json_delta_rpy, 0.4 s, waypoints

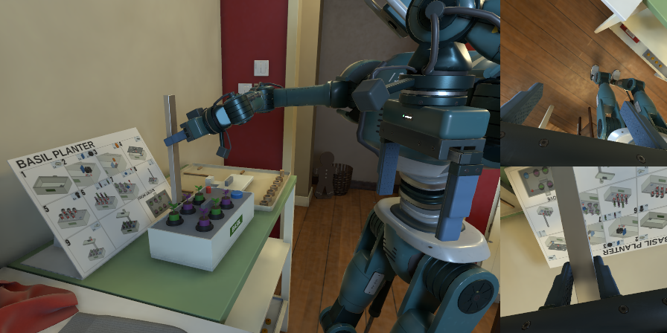R 596 -175 270, 81 -40 -43, 44 90 0, 29. L 253 330 293, 0 -1 -100, 0 -100 1, 110. Base. Camera 490 643 447, -12 -95 -30, -99 12 0

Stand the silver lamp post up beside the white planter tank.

{"right": {"position": {"x": -0.6, "y": -0.1, "z": -19.4}, "rotation": {"roll": -0.1, "pitch": -0.1, "yaw": -0.1}, "grip": 0.18}}
